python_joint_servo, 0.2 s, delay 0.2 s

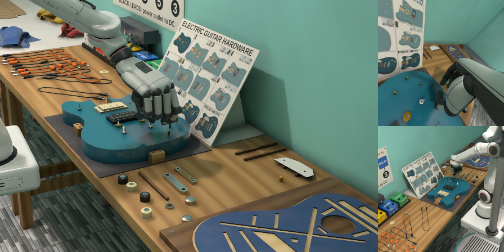R joints 11 -10 134 -65 43 76, 495 -181 882, 6 -7 -100, 53 -85 9, 7, tips 24 46 155, 25 87 157, 9 62 105, -14 57 94, -30 55 85. Torso joints 381. Base. Camera -66 -1515 1520, 40 82 -41, 90 -43 2
arm.servo_j([0.184, -0.183, 2.347, -1.141, 0.751, 1.327])
arm.gripper.move(0.007)
arm.move_thumb(0.024, 0.046, 0.155)
arm.move_index(0.025, 0.087, 0.157)
arm.move_middle(0.009, 0.062, 0.105)
arm.move_ring(-0.014, 0.057, 0.094)
arm.move_little(-0.030, 0.055, 0.085)
torso.move(0.381)
base.move(0.000, 0.000, 0.000)

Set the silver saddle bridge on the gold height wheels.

arm.servo_j([0.170, 0.082, 2.080, -1.224, 1.269, 1.590])
arm.gripper.move(0.006)
arm.move_thumb(0.023, 0.046, 0.155)
arm.move_index(0.025, 0.088, 0.157)
arm.move_middle(0.008, 0.062, 0.104)
arm.move_ring(-0.014, 0.057, 0.093)
arm.move_little(-0.030, 0.055, 0.084)
